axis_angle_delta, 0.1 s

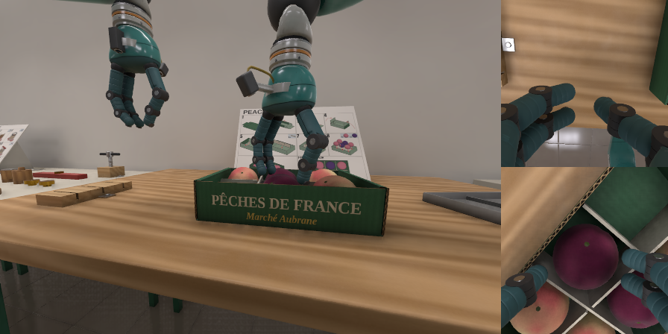R 451 26 81, 3 4 -100, 68 73 5, 63, tips 0 -40 146, 12 39 147, -12 39 147. L 453 293 171, 1 0 -100, 1 -100 0, 15, tips 0 17 146, 12 -16 147, -12 -15 147. Base. Camera 179 20 117, 97 21 -12, 21 -98 0

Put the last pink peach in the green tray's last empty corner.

right position: 0.3 -1.2 3.3; rotation: 0.00 0.00 -1.00 1.0; gripper: 8.0; thumb: 0.0 -0.9 0.0; index: 0.0 0.9 0.0; middle: 0.0 0.9 0.0
left position: 0.0 0.0 0.0; gripper: 1.6; thumb: 0.0 0.0 0.0; index: 0.0 0.0 0.0; middle: 0.0 0.0 0.0
base: 0.0 0.0 0.0
